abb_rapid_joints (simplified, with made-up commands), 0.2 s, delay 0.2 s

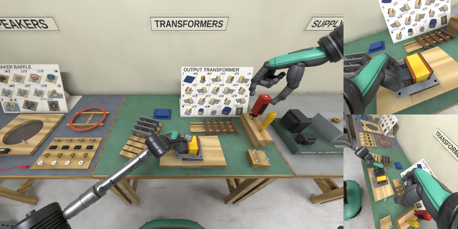R joints 38 63 -5 115 98 -94 -4, 397 -263 370, -13 12 -98, 71 71 0, 25, tips 15 19 124, 15 75 125, 6 43 74, -10 40 66, -21 39 60. L joints 19 21 -50 108 7 -63 65, 430 -46 55, 1 -42 -91, -100 -1 0, 21, tips 15 -22 125, 15 -71 126, 7 -45 63, -10 -43 56, -22 -42 51. Torso joints 344. Base. Head 0 42. Camera 100 0 584, 72 0 -70, 0 -100 0
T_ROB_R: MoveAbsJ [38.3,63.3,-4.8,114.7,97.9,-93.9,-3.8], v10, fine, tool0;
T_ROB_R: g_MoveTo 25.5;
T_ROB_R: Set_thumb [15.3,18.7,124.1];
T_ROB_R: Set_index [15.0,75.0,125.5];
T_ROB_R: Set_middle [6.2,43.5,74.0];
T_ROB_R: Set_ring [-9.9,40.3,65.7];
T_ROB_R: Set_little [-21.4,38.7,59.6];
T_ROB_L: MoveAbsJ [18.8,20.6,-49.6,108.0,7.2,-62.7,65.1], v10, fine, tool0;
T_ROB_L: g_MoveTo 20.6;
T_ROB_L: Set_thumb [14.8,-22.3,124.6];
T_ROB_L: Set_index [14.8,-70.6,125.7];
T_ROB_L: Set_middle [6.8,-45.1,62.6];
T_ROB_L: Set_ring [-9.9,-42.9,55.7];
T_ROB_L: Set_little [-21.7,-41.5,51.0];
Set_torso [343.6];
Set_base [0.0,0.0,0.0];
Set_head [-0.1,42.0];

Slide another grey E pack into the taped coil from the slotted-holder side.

T_ROB_R: MoveAbsJ [38.3,63.3,-4.7,114.8,97.9,-93.9,-3.8], v10, fine, tool0;
T_ROB_R: g_MoveTo 25.2;
T_ROB_R: Set_thumb [15.4,19.0,124.0];
T_ROB_R: Set_index [14.8,74.8,125.5];
T_ROB_R: Set_middle [6.1,43.6,73.7];
T_ROB_R: Set_ring [-10.0,39.9,65.1];
T_ROB_R: Set_little [-21.2,38.8,59.7];
T_ROB_L: MoveAbsJ [18.7,19.3,-49.9,107.5,6.1,-62.9,65.9], v30, fine, tool0;
T_ROB_L: g_MoveTo 5.4;
T_ROB_L: Set_thumb [16.4,-33.0,122.5];
T_ROB_L: Set_index [16.1,-59.9,123.3];
T_ROB_L: Set_middle [6.8,-44.3,63.3];
T_ROB_L: Set_ring [-10.0,-42.7,56.1];
T_ROB_L: Set_little [-21.3,-41.4,51.5];
Set_base [-0.1,0.0,0.0];
